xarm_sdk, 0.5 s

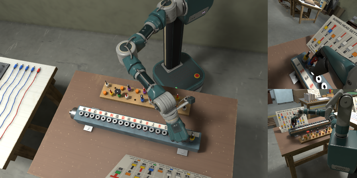R 631 -452 912, 7 23 -97, 96 -28 0, 5, tips 16 32 124, 16 61 125, 7 45 62, -10 43 56, -22 42 51. Base. Camera 808 -673 1874, -47 13 -87, 49 86 -13
arm.set_servo_cartesian([631.2, -451.9, 912.4, 179.9, -13.9, 74.0])
arm.set_gripper_position(48)
arm.move_thumb(15.6, 32.2, 123.8)
arm.move_index(15.8, 60.5, 125.2)
arm.move_middle(6.9, 44.7, 62.4)
arm.move_ring(-10.0, 43.3, 55.7)
arm.move_little(-21.7, 41.5, 50.9)
base.move(0.0, 0.0, 0.0)

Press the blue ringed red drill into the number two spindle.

arm.set_servo_cartesian([630.8, -451.7, 915.9, 180.0, -13.9, 74.1])
arm.set_gripper_position(0)
arm.move_thumb(15.3, 31.1, 123.9)
arm.move_index(15.5, 61.7, 125.3)
arm.move_middle(6.9, 44.8, 62.3)
arm.move_ring(-10.3, 42.8, 55.8)
arm.move_little(-21.3, 41.5, 50.9)
